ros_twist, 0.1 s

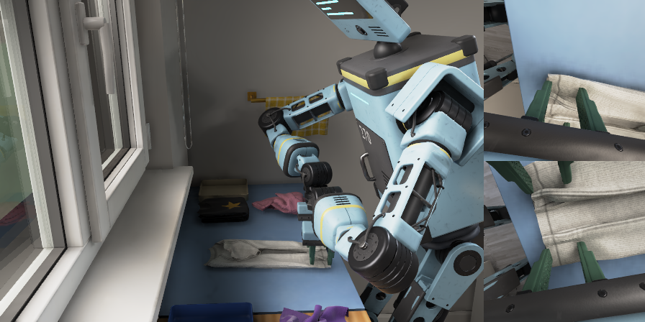R 242 -18 779, 0 20 -98, 100 -8 -1, 38. L 250 80 781, 0 -28 -96, 100 -8 2, 37. Base. Camera 474 1174 1416, -1 -95 -30, -100 2 -3

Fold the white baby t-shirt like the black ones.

right_twist: {linear: {x: 0.000, y: 0.000, z: -0.010}, angular: {x: 0.00, y: 0.00, z: 0.00}}
right_gripper: {position: 0.038}
left_twist: {linear: {x: 0.000, y: 0.001, z: -0.022}, angular: {x: 0.00, y: 0.00, z: 0.00}}
left_gripper: {position: 0.037}
cmd_vel: {linear: {x: 0.000, y: 0.000}, angular: {z: 0.00}}
